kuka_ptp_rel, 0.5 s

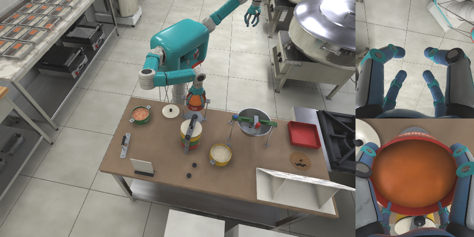R joints 95 72 -80 115 106 -86 72, 409 -256 207, 1 0 -100, 98 -17 0, 124, tips 0 -69 123, 68 0 124, 0 68 124, -69 0 123. L joints 135 90 -92 100 -51 115 -46, 327 367 448, 0 0 -100, 1 -100 0, 42, tips 0 28 123, 28 0 123, 0 -28 123, -28 0 123. Torso joints 505. Base. Camera 948 -955 1201, -42 41 -81, 70 72 0

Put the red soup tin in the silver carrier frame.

R: PTP_REL {A1 -0.74, A2 -0.17, A3 -0.31, A4 0.29, A5 -0.84, A6 0.74, A7 0.19}
R: GRIP(108.7)
